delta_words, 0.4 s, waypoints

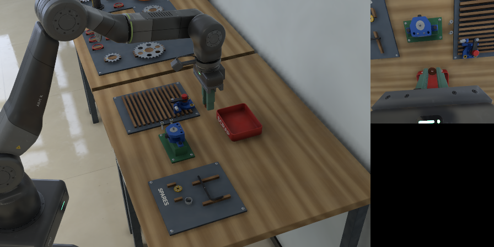R 28 835 1109, -1 100 -1, -33 1 94, 21. Base. Camera 941, -3 63 77, 100 5 0

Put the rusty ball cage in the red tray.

R right 77 down 15 away 45 tipright 1 close 21 B500500500
